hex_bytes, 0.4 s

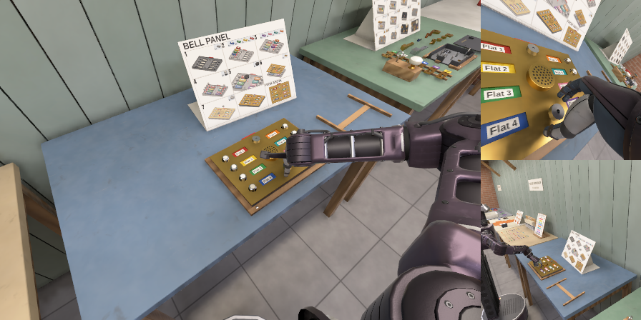R 141 523 431, 0 100 3, 25 -3 97, 55, tips 13 7 105, 20 74 106, 6 74 105, -8 34 49, -18 34 45. Base. Camera 565, 0 76 65, 100 0 0

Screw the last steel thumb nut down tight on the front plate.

80885C7F87A17F87FF0007FD7C87FA8008348017F48298098018028128057F4835800800800
